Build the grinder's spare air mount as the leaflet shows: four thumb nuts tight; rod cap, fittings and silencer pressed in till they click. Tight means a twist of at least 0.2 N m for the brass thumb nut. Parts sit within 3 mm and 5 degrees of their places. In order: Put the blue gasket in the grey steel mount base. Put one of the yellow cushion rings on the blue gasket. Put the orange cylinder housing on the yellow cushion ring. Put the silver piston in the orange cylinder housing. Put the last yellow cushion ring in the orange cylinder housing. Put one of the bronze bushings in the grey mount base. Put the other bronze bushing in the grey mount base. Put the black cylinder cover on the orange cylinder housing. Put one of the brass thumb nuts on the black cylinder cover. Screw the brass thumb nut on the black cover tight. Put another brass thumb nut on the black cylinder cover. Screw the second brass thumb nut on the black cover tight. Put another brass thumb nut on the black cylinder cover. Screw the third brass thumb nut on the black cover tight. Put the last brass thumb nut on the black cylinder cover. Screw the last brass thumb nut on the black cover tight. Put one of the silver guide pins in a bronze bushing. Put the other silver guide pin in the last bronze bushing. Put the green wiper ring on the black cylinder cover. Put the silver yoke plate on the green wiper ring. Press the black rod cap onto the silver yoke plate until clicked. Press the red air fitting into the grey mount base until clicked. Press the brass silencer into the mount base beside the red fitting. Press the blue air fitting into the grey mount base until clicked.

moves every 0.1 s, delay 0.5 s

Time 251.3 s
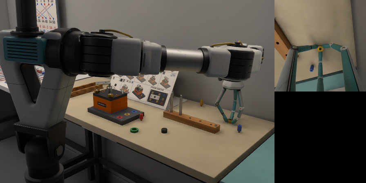C518 R598627550500600500600500494018t500486697i513507698m486508698e567545466

R499494500
R496488501500499500500
R483478509501495500500i477489490m523485489
R467470519500491500500
R452467528500487500500e498488518
R443469534500486500500e496491524
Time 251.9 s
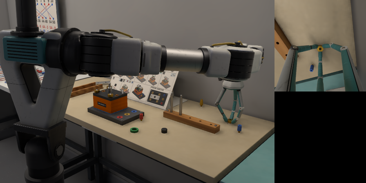C518 R598627550500600500600500494018t500485698i513507698m486508698e567545466

R439474535500486500500e495492527
R437477536500486500500
R436478536500486500500
R435479535500486500500
R434479532500486500500t500516495m525486489
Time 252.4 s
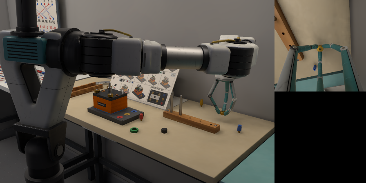C518 R586618557500600500600500506018t500485698i512508698m485507699e567541470

R432479528500487500500
R431480525500487500500
R430480521500486500500
R429479518500486500500
R427479514500486500500
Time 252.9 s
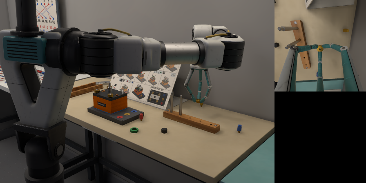C518 R561609572501600500597499525018t500485698i512508698m485507699e564539482

R426480510500486500500
R426480507500486501500e483491531
R426480503500486501500
R426480500500486500500
R426483498499486500500
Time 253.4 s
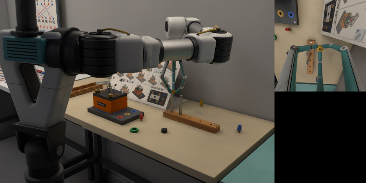C518 R534602580501600500591499542018t500485698i512508698m485507699e558537495

R426485499500486500500i478488491m526487489
R426491499500485500500
R431498498500485500500
R450505498499488500500
R471509498
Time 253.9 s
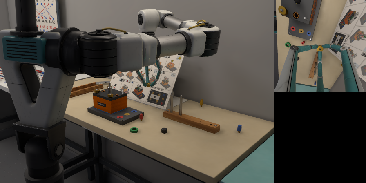C518 R505595582501600500581499559018t500485698i512508698m485507699e551534508

R488509499
R496506499
R498503499
R499502499
Rt499515495i477489490m525485488
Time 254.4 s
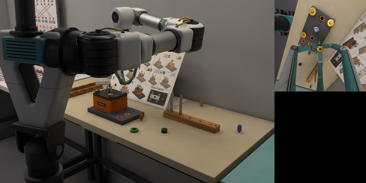C518 R482594582501600500569499572018t500485698i513507698m486508699e542533519

hold
hold
hold
hold
hold
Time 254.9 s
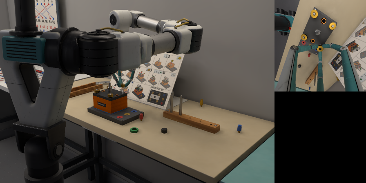C518 R481596582501600500569500573018t500485698i513507698m486508699e542535519

hold
hold
R498503500
R498506500500500499500
R498509500
R498509500
R498511499
R499511499
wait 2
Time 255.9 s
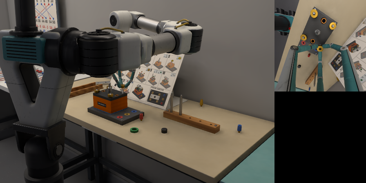C518 R481598582501600500569499573018t500485698i513508698m486508698e542535519

hold
R498499500t499515495i478488491m526487488
hold
hold
hold
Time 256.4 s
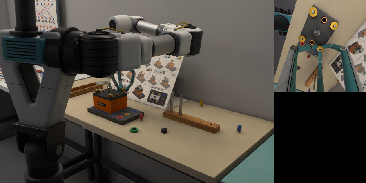C518 R481602582502600499569499573018t500485698i512508698m485508698e542537519

R498499500500521500500
R499499500500543500500
R499499501500560500500
R499499501500567500500
R499499501500569499500
R500499501500570499500e501500499
R500499500500570499500
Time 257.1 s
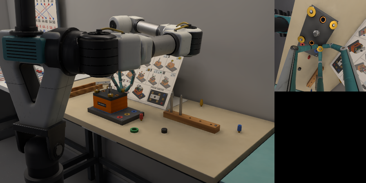C518 R481602582502600499580499560018t500485698i513507698m486508698e542537519

R500499500501571500500t499514496i478490491m526485488
R500499500501571500500
R500499500500571500500
R500499500500571500500
R500499499500571500500
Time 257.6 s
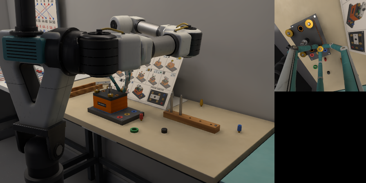C518 R482602582501600498596499472018t500485698i513507698m486509698e541538520

R500499499500570499500
R500499499500570499500
R500499499500570500500e504500496
R499499498500571500500
R499499498500571500500t499514495i477490491m526484487
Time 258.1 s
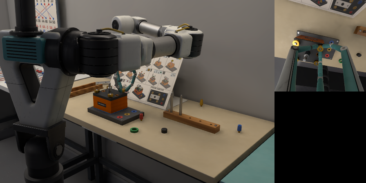C518 R482602582498600498532499405018t500486698i513508698m486509698e542539518

R499499498500571500500
R498499498500571500500
R498499498500570500500
R498499498500570500500
R498499499500570500500
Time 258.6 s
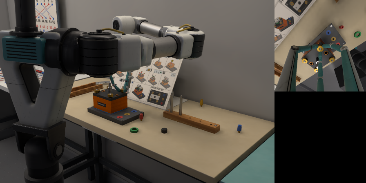C518 R482602582498600500441499420018t500485698i513507698m486508698e544539517

R497499499500571500500
R497499499499567500500t499510497i483493494m519488492
R498499500499548500500t500504499i494498498m507496498
R499498502498522500500t500499500i501500500m500501500
R499497502498487500500t500499500i501501500m499501500e498496502
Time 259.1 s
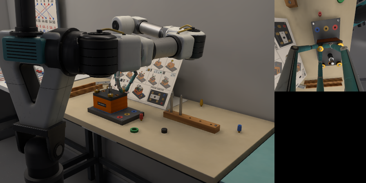C518 R482602582499600502400499502018t500485698i513508698m486508698e544540517

R499497501499458500500t500499500i501501500m498501500
R499496500500439500500t500499500i501501500m498501500
R499496500500431500500
R499497500500428500500
R498497500500427500500t500499500i501501500
